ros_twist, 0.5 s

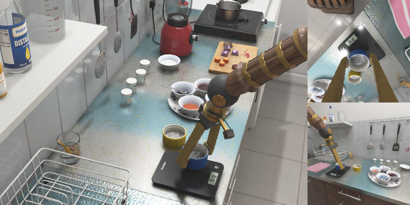R 587 314 942, 27 5 -96, -18 98 1, 94. Camera -357 951 1951, 73 -37 -58, -44 -90 2

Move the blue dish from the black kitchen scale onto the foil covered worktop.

twist: {linear: {x: 0.069, y: -0.209, z: 0.011}, angular: {x: 0.01, y: 0.01, z: 0.01}}
gripper: {position: 0.075}
